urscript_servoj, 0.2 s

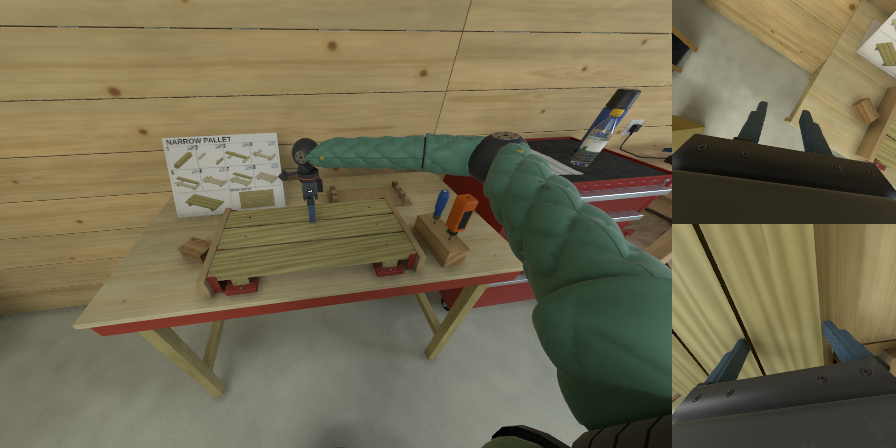R joints 92 27 -97 92 -86 85 -26, 808 -25 75, -7 -1 -100, 100 0 -7, 104. L joints 83 110 -65 129 -98 77 41, 499 661 303, 51 18 -84, 34 -94 0, 46. Torso joints 602. Base. Head -9 39. Camera 144 -8 552, 76 -12 -63, -16 -99 0
servoj([1.6034, 0.4780, -1.6978, 1.6058, -1.4948, 1.4896, -0.4472]) # right
rq_move(14) # right
servoj([1.4555, 1.9211, -1.1413, 2.2593, -1.7109, 1.3473, 0.7158]) # left
rq_move(149) # left
set_torso([0.602])
set_base([0.000, 0.000, 0.0000])
set_head([-0.1558, 0.6813])

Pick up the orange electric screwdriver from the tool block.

servoj([1.6129, 0.4805, -1.6923, 1.6086, -1.4862, 1.4995, -0.4428]) # right
set_base([0.000, 0.000, 0.0002])
